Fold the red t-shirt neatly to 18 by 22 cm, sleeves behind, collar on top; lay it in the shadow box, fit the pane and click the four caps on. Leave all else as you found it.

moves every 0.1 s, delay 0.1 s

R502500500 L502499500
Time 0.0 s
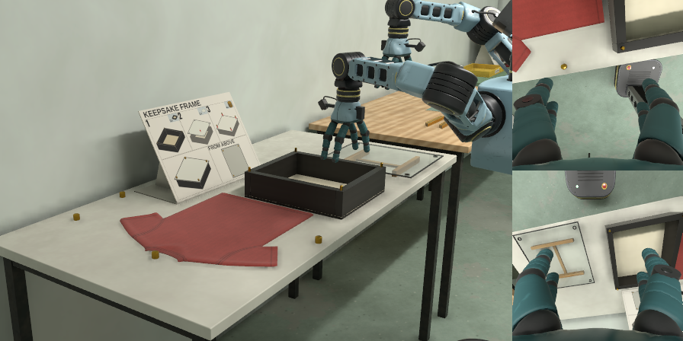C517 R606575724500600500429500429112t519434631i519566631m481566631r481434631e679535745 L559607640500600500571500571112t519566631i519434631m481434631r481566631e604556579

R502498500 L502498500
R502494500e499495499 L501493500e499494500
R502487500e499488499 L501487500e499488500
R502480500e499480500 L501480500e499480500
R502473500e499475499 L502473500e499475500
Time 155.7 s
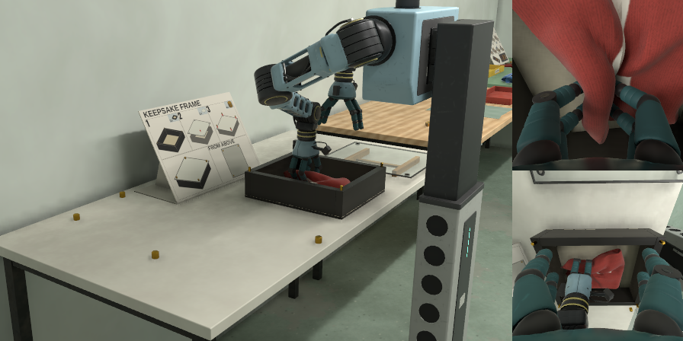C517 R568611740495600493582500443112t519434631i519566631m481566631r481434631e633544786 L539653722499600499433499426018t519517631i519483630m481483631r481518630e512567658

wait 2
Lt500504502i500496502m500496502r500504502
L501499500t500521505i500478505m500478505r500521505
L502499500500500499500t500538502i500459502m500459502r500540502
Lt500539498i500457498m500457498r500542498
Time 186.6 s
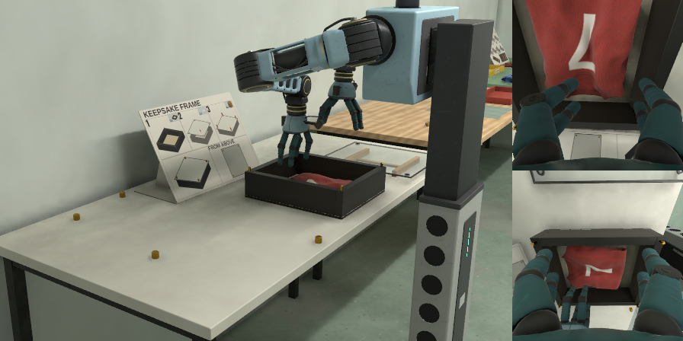C517 R567611740495600493582500443112t519434631i519566631m481566631r481434631e633543786 L533629711500600501445501416078t519562631i519467631m481467631r481561632e500556644

L534478493500501500500
L535479493500501500500
L535479493
L533480493500501500500
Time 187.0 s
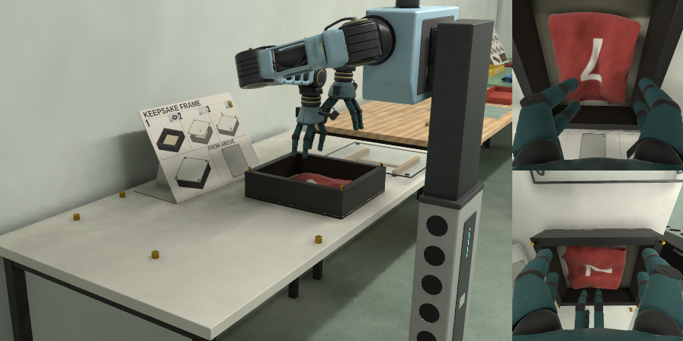C517 R567611740495600493582500443112t519434631i519566631m481566631r481434631e633543786 L544622709500600501444500417078t519562631i519467631m481467631r481561632e501555647

L524485495
hold
hold
hold
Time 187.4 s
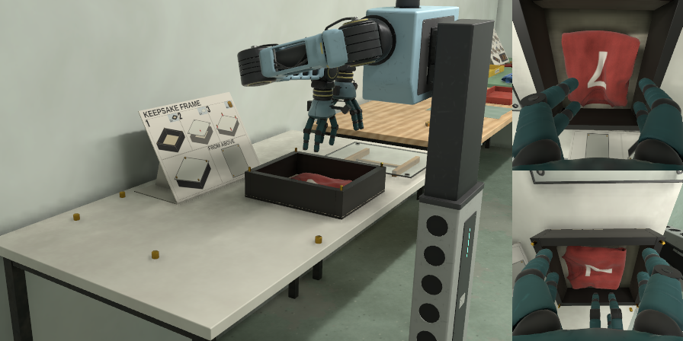C517 R568611740495600493582500443112t519434631i519566631m481566631r481434631e633543786 L550619708499600501444500417078t519562631i519467631m481467631r481561632e502554650

hold
hold
B499494500
B498484500
B497473500
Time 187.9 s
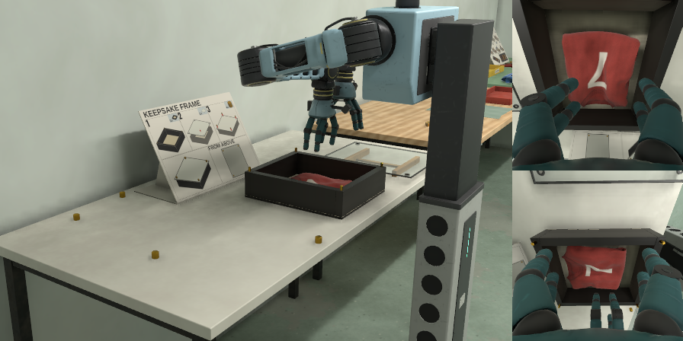C517 R568611741495600493582500443112t519434631i519566631m481566631r481434631e633543787 L550619708500600501444500417078t519562631i519467631m481467631r481561632e502554650

B496463500
B495454500
B495447500
B494443499
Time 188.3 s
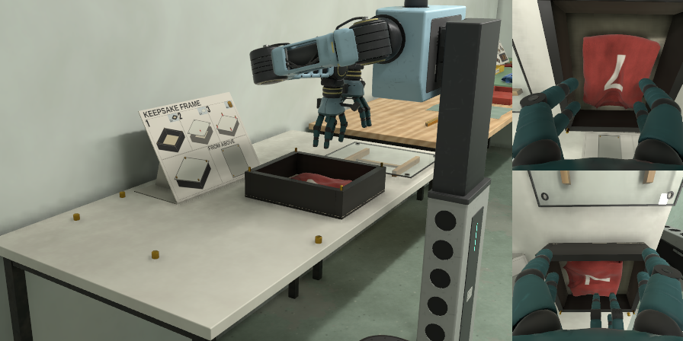C517 R577611752495600493582500443112t519434631i519566631m481566631r481434631e643543798 L560619720500600501444501417078t519562631i519467631m481467631r481561632e512554662

B494442499
B494443500
B495445500
B495450500
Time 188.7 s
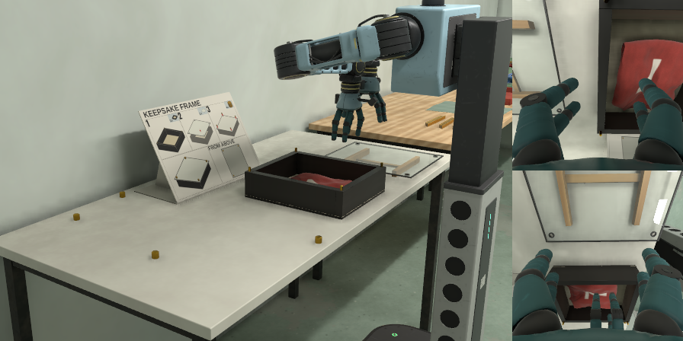C517 R596611773495600493582500443112t519434631i519566631m481566631r481434631e663543821 L578619741500600500444500417078t519562631i519467631m481467631r481561632e531554684

B495458500
B496468500
B498479500
B499490500
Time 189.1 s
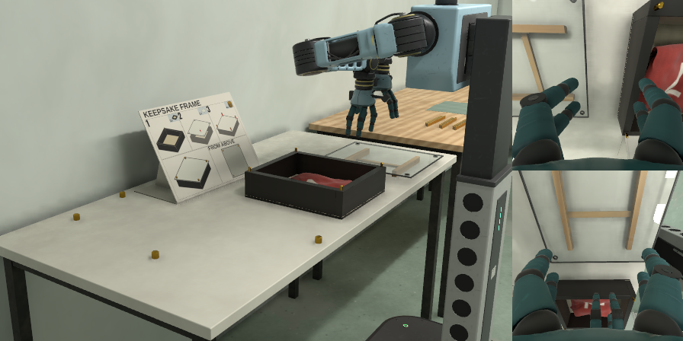C517 R607611786495600493582500443112t519434631i519566631m481566631r481434631e671543831 L589619754499600500444500417078t519562631i519467631m481467631r481561632e540554695

hold
hold
hold
hold
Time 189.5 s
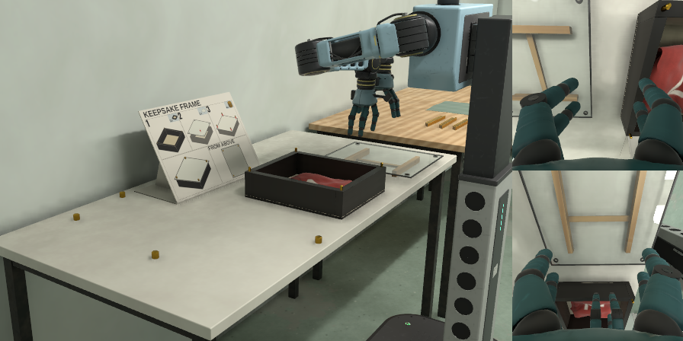C517 R607611786495600493582500443112t519434631i519566631m481566631r481434631e672543832 L589619754500600501444500417078t519562631i519467631m481467631r481561632e541554696

hold
hold
hold
hold
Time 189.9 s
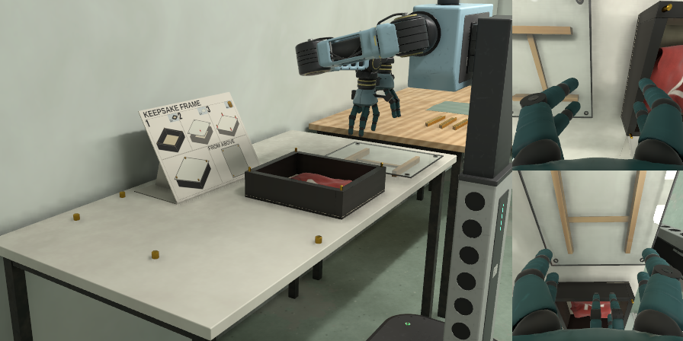C517 R607611787495600493582500443112t519434631i519566631m481566631r481434631e673543832 L590619755500600500444500417078t519562631i519467631m481467631r481561632e541554696

R506503506 L499501498501507500500t500501500i500470500m500471501r500501500
R512506515 L499503498501514500500t500504500i500468500m500469501r500505500
R517509522 L499505498501520500500i500472499m500472499
R519510524 L499506497501522501500
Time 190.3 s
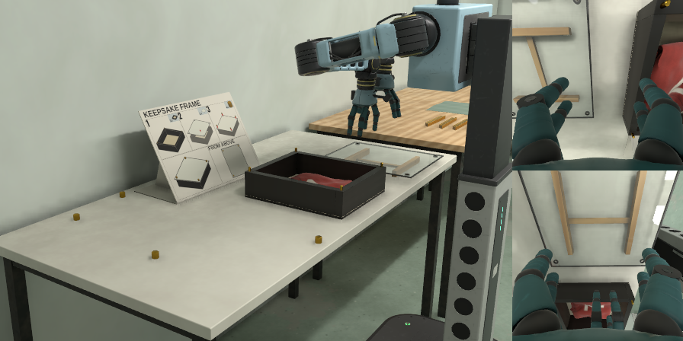C517 R608612788495600493582500443112t519434631i519566631m481566631r481434631e675543832 L589619754500600501439501421100t519563631i519447633m481448633r481563632e541554696

R519510524 L498506497501523501500
R519510524 L497506497502523501500
R519510524 L497506497502523500500
R519511524 L498506497501523500500
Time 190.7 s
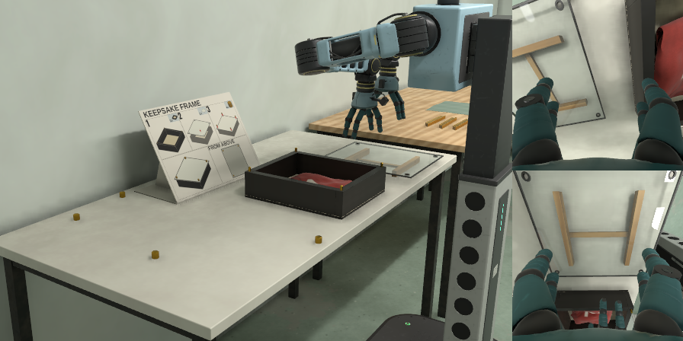C517 R615616797494600493582500443112t519434631i519566631m481566631r481434631e687542829 L588621754499600503420501441112t519566631i519434631m481434631r481566631e540553694

R519511525 L498505497501523500500
R519510525 L498505498501523500500
R519510525 L497505497502523500500
R519510524 L497506497502523500500
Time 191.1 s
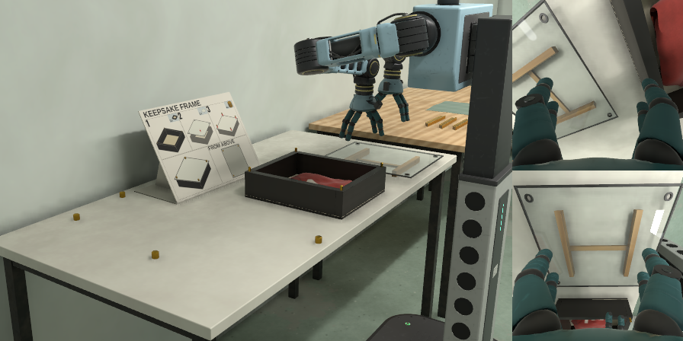C517 R621619805495600493582500443112t519434631i519566631m481566631r481434631e695541827 L588623753501600504407502463112t519566631i519434631m481434631r481566631e540553693

R519510525 L497506497502523501500
R519510525 L498506498502523501500
R519510525 L498506497501523501500
R519510524 L498506497501523500500e498494499
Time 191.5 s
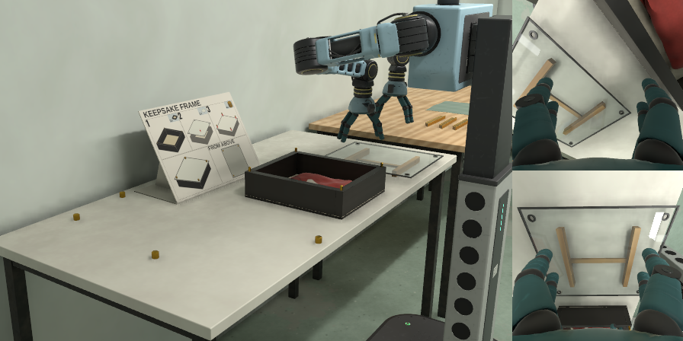C517 R626622813495600493582500443112t519434631i519566631m481566631r481434631e700540824 L587625753501600505401502484112t519566631i519434631m481434631r481566631e539553693

R519510524 L497506497501522500500
R519510524 L497506497501522500500
R519511524 L497505497502523501500
R519510525 L498505498502523501500
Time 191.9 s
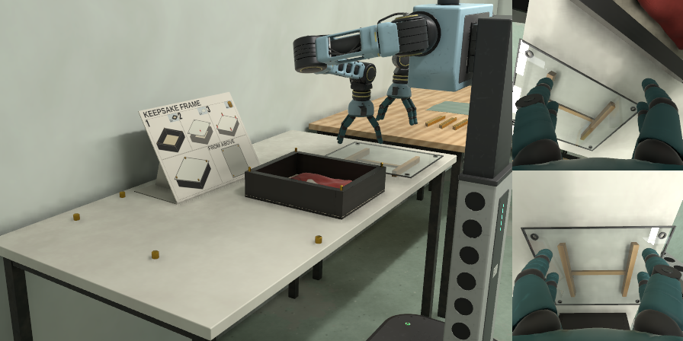C517 R632626822495600493582500443112t519434631i519566631m481566631r481434631e705538822 L586627753502600506401502512112t519566631i519434631m481434631r481566631e538551692

R519510525 L498505498502523500500
R518511524 L498506497501523500500
R515515519 L498506497501523500500
R511520513 L498507497501522501500
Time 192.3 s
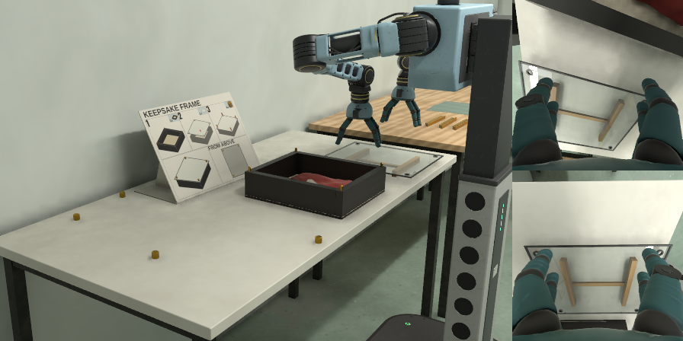C517 R638630830495600493582500443112t519434631i519566631m481566631r481434631e707538820 L585629752504600507407501537112t519566631i519434631m481434631r481566631e538550691

R506525506 L498515498501519500500
R502529501 L499525499501514500500
R500531498 L500537500501509500500
R500530497 L501544500
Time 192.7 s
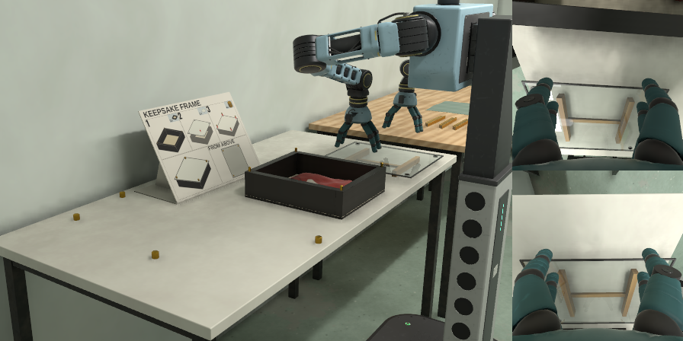C517 R640638832495600493582500443112t519434631i519566631m481566631r481434631e703540822 L585635752505600507416501555112t519566631i519434631m481434631r481566631e539553692

R500522498 L501535500
hold
hold
L501502498
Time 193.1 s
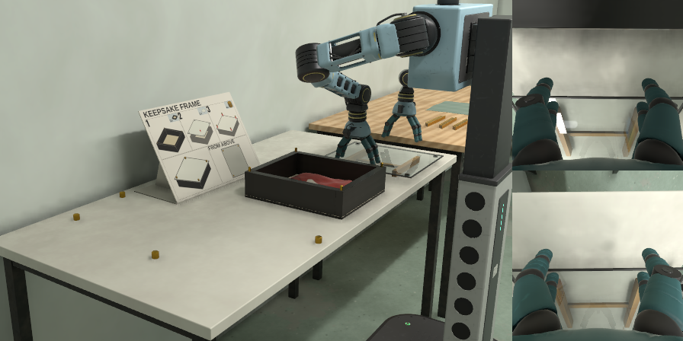C517 R640645832495600493582500443112t519434631i519566631m481566631r481434631e701542824 L585645753505600507418500557112t519566631i519434631m481434631r481566631e541557693

hold
hold
hold
hold
hold
